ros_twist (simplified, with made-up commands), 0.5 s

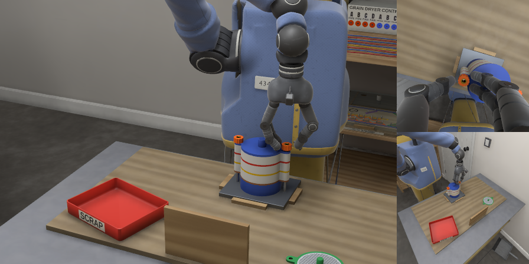R 576 45 173, 0 0 -100, -3 -100 0, 31, tips 0 -28 177, 15 26 179, -15 26 178. Base. Camera 2094 103 874, -90 -17 -41, -18 98 -1

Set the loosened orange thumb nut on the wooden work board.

twist: {linear: {x: 0.004, y: -0.003, z: 0.001}, angular: {x: 0.01, y: 0.00, z: -1.81}}
gripper: {position: 0.032}
thumb: {thumb_x: 0.000, thumb_y: 0.000, thumb_z: 0.000}
index: {index_x: 0.000, index_y: 0.000, index_z: 0.000}
middle: {middle_x: 0.000, middle_y: 0.000, middle_z: 0.000}
cmd_vel: {linear: {x: 0.000, y: 0.000}, angular: {z: 0.000}}
